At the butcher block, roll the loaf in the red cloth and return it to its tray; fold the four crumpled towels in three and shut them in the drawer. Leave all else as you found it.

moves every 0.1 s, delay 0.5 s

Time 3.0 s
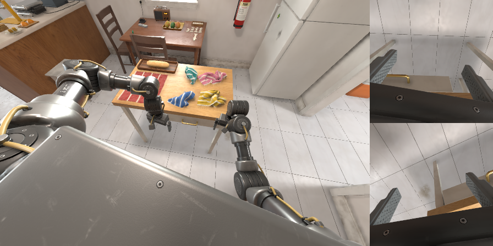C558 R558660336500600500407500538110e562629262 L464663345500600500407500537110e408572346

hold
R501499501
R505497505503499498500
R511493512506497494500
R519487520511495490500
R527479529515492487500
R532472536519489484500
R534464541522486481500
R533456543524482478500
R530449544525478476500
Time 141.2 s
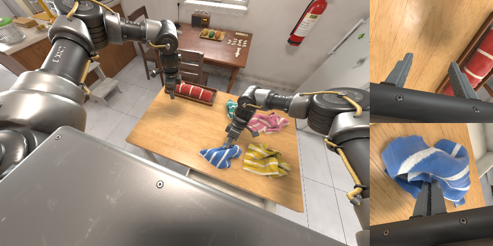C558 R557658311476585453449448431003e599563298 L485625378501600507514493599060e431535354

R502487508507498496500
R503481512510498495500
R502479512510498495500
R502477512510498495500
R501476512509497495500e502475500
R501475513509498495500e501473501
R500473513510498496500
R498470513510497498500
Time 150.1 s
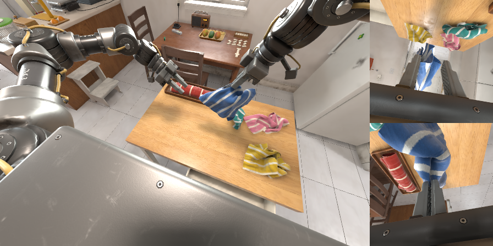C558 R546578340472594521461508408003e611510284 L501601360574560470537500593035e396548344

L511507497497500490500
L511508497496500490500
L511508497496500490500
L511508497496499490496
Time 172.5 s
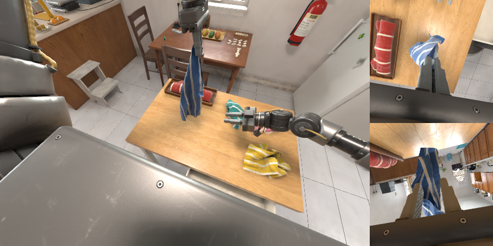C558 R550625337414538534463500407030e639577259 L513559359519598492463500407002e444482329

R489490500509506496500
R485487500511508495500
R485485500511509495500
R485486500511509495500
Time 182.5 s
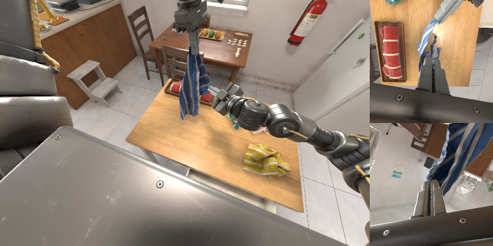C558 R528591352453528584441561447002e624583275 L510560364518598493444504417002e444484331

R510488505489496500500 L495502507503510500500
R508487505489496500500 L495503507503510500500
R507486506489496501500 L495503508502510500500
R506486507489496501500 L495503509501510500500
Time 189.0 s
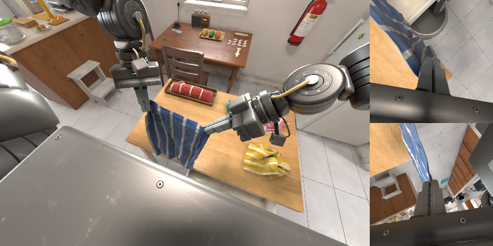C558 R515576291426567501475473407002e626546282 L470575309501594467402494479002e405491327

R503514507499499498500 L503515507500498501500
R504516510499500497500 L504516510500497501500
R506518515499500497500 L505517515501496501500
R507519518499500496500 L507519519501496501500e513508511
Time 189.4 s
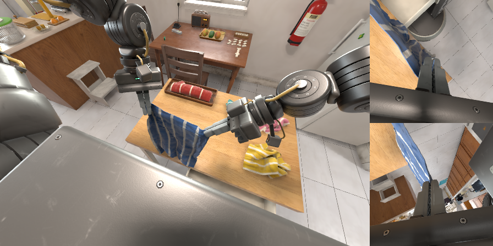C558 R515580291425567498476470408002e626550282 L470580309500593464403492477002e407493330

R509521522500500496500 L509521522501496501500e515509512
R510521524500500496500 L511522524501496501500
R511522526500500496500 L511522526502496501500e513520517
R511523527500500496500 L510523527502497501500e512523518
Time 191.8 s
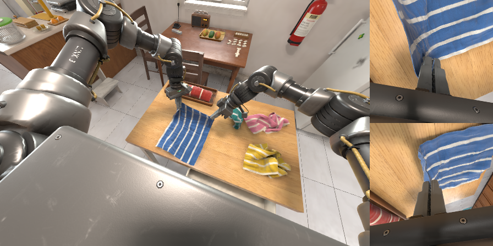C558 R537639347451587501467482407002e605565295 L493639365506597478416493446002e442534354

R510522521503501494500 L508520523505494499500
R509519519503501495500 L507518521504496499500
R509517518503501496500 L507516519504497499500
R509516518503501495500e466507503 L506515518504497499500
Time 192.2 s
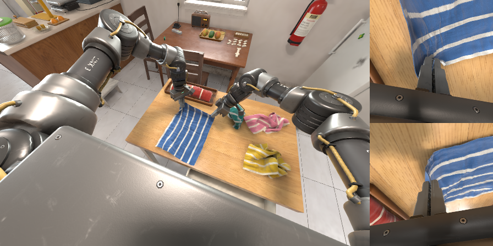C558 R541650357459591504465489407002e594567299 L497650375509598484420497440002e448543355

R508515516503502496500e466510502 L505513517504497498500
R507514515503502496500e467512500 L505512517504497498500
R507512514503502496500e472514497 L504510515504497498500
R506509512503501496500e478512497 L503508513504497499500
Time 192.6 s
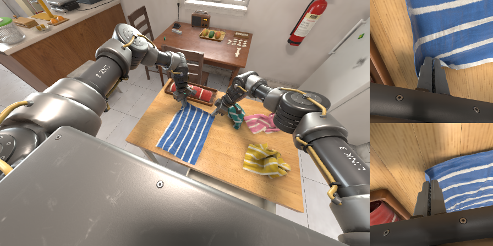C558 R545658366466594508464495407002e581570302 L500658384511599490424502435002e454551355

R505505507502500497500 L502504509
R503502503 L500501505
hold
hold
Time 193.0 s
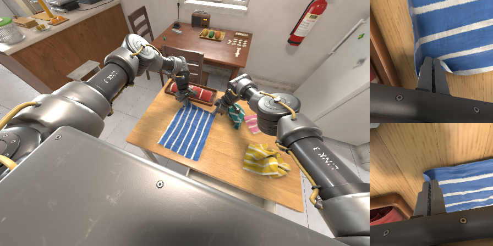C558 R547663372470594512463500407002e568573303 L503664390513599495426506433002e458558354

R501501499
hold
hold
L498498501500499500510
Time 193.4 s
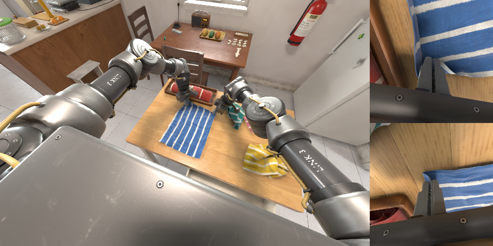C558 R548665375472595515463504407002e562577303 L504666392514599498427509432002e461561353

L498498501500499500507
hold
L500499500
hold
hold
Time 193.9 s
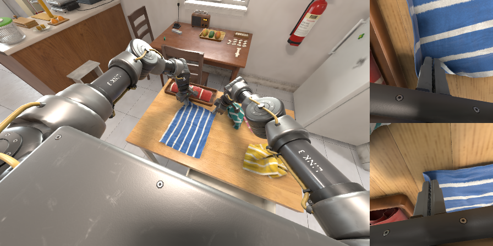C558 R548665375472595515463504407002e562577303 L504666392514599498427509432002e461561353

L501499499500500500508
hold
hold
L500500500
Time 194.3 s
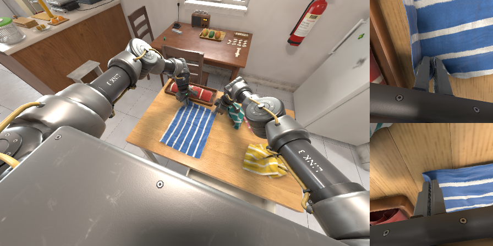C558 R549665375473595514463503407002e562577302 L503665393514599498427509432008e460561353

L500500500500500500508
hold
hold
hold
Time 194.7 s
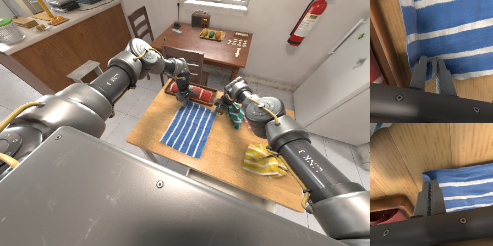C558 R549665375473595514463503407002e562577303 L504665393514599498427509432016e460560353

L499498500501499500500
L499495500501497501500
L499490500501496502503
L499486500500495503500
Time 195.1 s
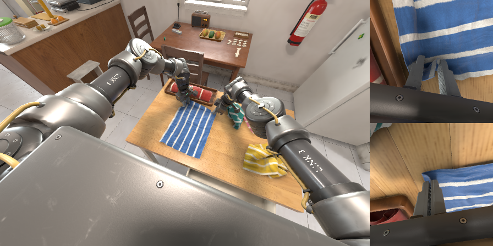C558 R549665375473595514463503407002e562577302 L504665393514599498427509432024e460561353

L499482500500496503504
L498480500500495503500
L497481500500496502500
L496484499500495502500
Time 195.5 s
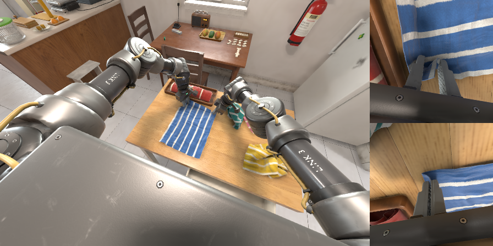C558 R549665375473595514463503407002e562577302 L503664393513599499429509430024e459560353

L496488500500494502504
L497492500500491503500
L496494501500490503503e500500500
L496495500499489503500e501502500
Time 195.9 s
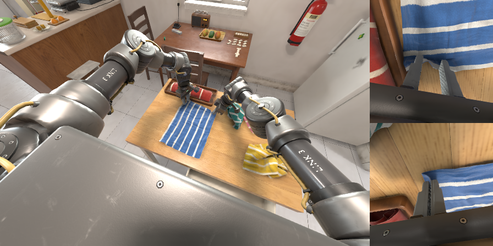C558 R549665375473595514463503407002e562577303 L503658393510600500433506426029e459555354

L494496500499488503503
L494497500499488503500
L494497501500488503503
L494498500499488503500
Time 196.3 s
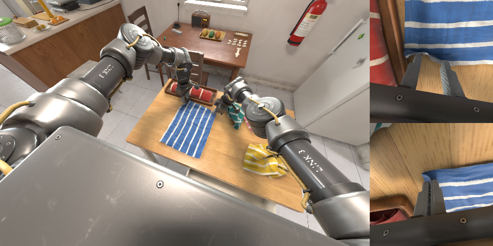C558 R549665375473595514463503407002e562577303 L501653393506600501440505420036e459551354

L495499500499491502500
L497500500500495501500
hold
hold
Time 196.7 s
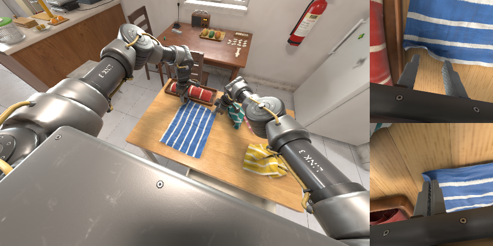C558 R549665375473595514463503407002e562577303 L499652393503600500453502412042e459551354

hold
L502498501500492500500
L503496503500485500497
L504495503500480500500
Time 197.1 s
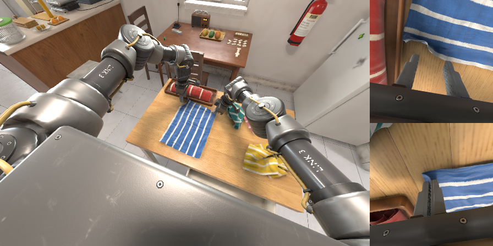C558 R549665375473595514463503407002e562577303 L497651393500600500463500407042e459552354

L504496503500480499496
L504497503501479499500
L504498504501480499500
L504498504501480500500
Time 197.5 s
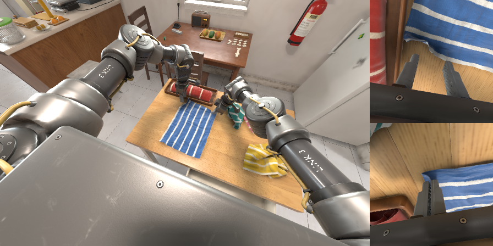C558 R549665375473595514463503407002e562577303 L498651393500600500468500405042e459552354

L504498503500480500497
L504498504500479500500
L503499503501480499500
L503500503501480499500
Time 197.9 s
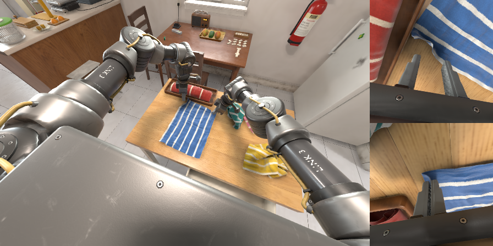C558 R549665375473595514463503407002e562577303 L499649395501600501495501400037e460553354

L502500503501480499496
L503499504500479499500
L504499504501479499500
L504500504500480500500
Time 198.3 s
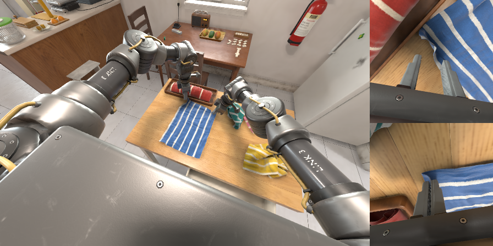C558 R549665375473595514463503407002e562577303 L501649396501600502522501403034e462554353

L503501503500481500500
L504502504500482499500
L504503504501482499497
L504504504501482499500
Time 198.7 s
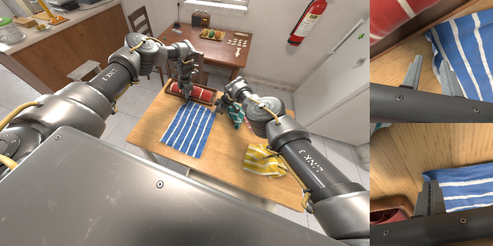C558 R549665375473595514463503407002e562577303 L502649398502600503551502414030e463557353

L504505504500482499500
L503506504500482499500
L503506503500482499497
L502506502501482499500
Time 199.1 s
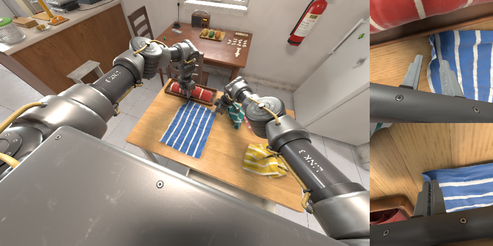C558 R549665375473595514463503407002e562577303 L503649399502600503568501427030e466558352

L501507501501483499500
L501509501500489500500
L501510501500495500500
L502513500
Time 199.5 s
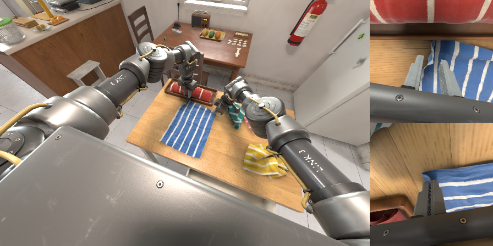C558 R549665375473595514463503407002e562577303 L505651401502600504584501445024e470562350

L501516499
L500517499
L500516500
L500512500
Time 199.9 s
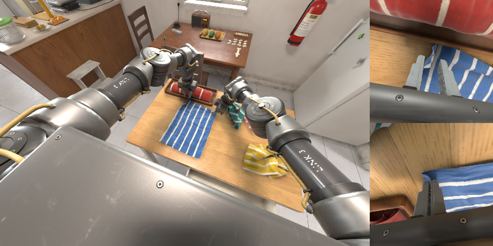C558 R549665374473595514463503407002e562577303 L505655401502600505593500463024e475566348

L501508500
hold
L500502500
hold
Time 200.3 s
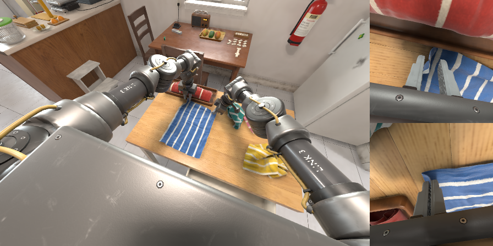C558 R549665375473595514463503407002e562577303 L505660401502600505593500463024e478569346

L500500500500500500492
hold
hold
hold
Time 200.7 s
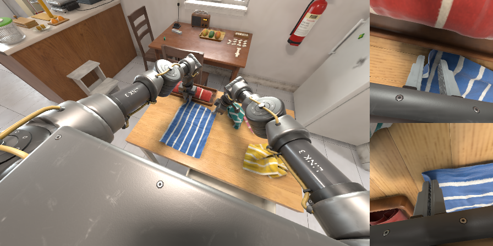C558 R549665375473595514463503407002e562577303 L505663401502600505593500462024e481573344

L500500500500500500493
hold
hold
hold
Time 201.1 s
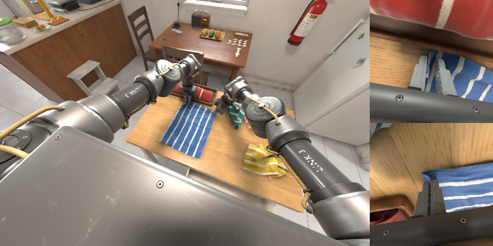C558 R549665375473595514463503407002e562577303 L505663401502600505593500462016e481573343

L500499500500500500492
hold
hold
hold
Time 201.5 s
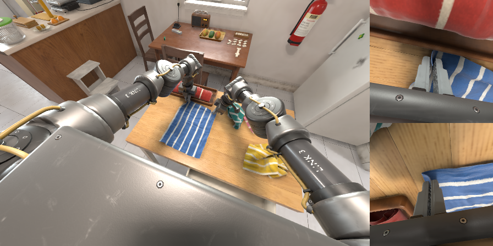C558 R549665375473595514463503407002e562577303 L505663401502600505593500463008e481573343

hold
hold
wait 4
R500496498500501500500e511492502 L497496498500506500500
R500490497501501501500e522486503 L495490497500513499500e466483518
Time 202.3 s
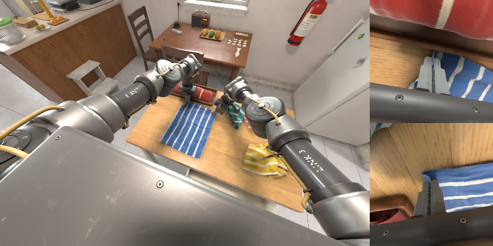C558 R549665375473595514463503407002e562577303 L505663401502600505593500463002e481573343

R499486496e530483503 L493485497500518498500e455478522
R497485495501499501500e530486501 L493484495500519498500
R497485494501499501500e530489500 L493486493500519498500
R498485494501500501500 L494486492499519498500
R498487494501500501500 L493488492499519498500
R498487494501500501500 L493488493500518498500
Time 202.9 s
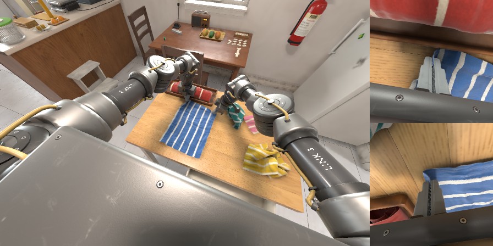C558 R549663374472595515462504408002e566574303 L504661401503600505588500453002e476571346

R497488493502500501500 L492489492501518498500
R496488492 L492488491501519497500
R496489490502500501500 L492488489502519497500
R496488489 L492488488502519497500
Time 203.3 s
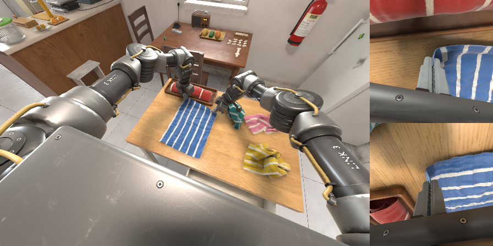C558 R548658372471594516462505408002e577569303 L502655398507600504574498433002e462563352

R496489489502500501500 L492489488502519497500
R495490489 L491490488502519497500
R495492489502501501500 L491492487502519497500
R494492488 L492492487502519497500
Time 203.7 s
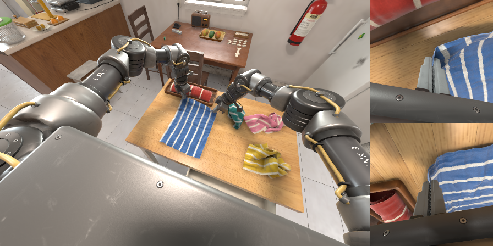C558 R546653369470594518462506408002e586567302 L499651395510599503555497417002e452558354

R495494488502500501500 L493494487503518497500
R496495489503500500500 L494495487505517496500
R496496489503500499500 L494497487506517496500
R495495489503501499500 L493497487506517497500
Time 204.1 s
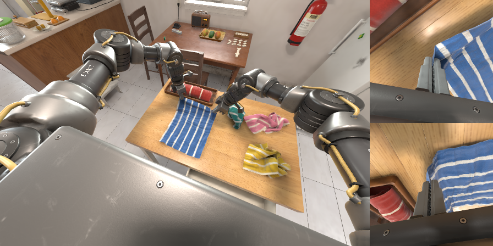C558 R545649365469593520462508408002e594565300 L495647391515599503532498405002e441554355

R495496488503501499500 L493497487505517497500
R495496488503501499500 L493497486505517497500
R496498488503500499500 L494498486505517497500
R495499488503500499500 L494499486506517496500
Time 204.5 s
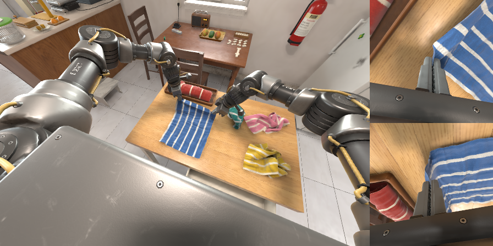C558 R543647361469592524461510408002e599565297 L493645386520598504509502400002e432552355

R495501487504501498500 L494500486506512496500
R495503486504501498500 L493503485505507496500
R494506485505501498500 L493506484505504496500
R494508484505501498500 L493508484505503496500
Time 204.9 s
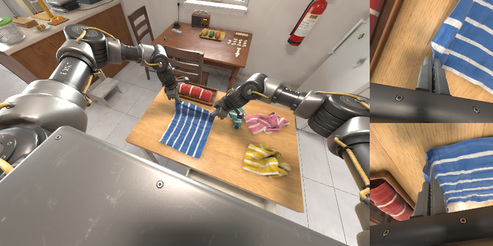C558 R541645356471592528460515409002e603566296 L490644381525597506487510401002e423550354

R494510484505501498500 L493510484505503496500
R494511484505501498500 L493512484505503496500
R494513485504501498500 L493513484505504496500
R494512486504501498500 L495512486505503496500
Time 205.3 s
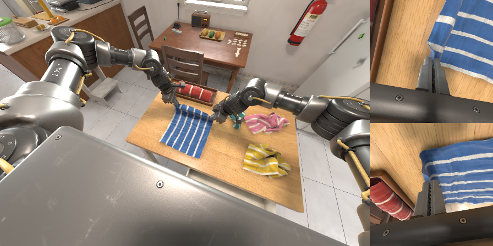C558 R539646351473591532460520411002e606567294 L488644375531595509473518405002e415551352

R495512487504501498500 L495512487505502497500
R495511488504501498500 L495512488504501498500
R496512489504501498500e497507499 L495513488504500499500
R495512489503501498500e496508499 L496513489503499499500
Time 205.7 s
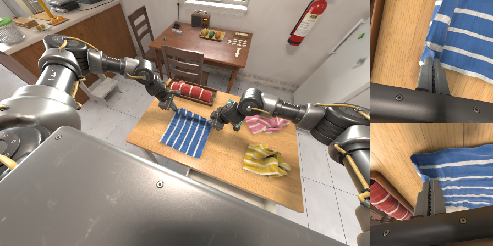C558 R536650345476589539459527413002e607571292 L485648369537592514471526408002e407555349

R496513489503501498500 L496514489504499498500
R496512489503501498500 L496514490504500498500
R497513490503501497500 L496514490504500499500
R497513491503501497500 L497514492503500499500
